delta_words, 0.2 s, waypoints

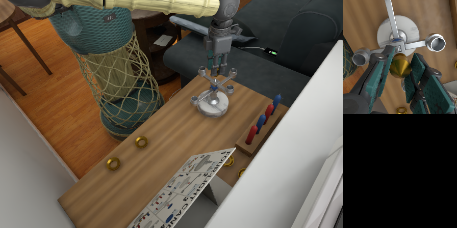R 122 514 591, 0 100 -1, 18 -1 -98, 28. Base. Camera 752, -7 80 60, 100 9 0

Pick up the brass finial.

R right 3 down 17 away 7 tipaway 1 cw 2 close 9 B500500500
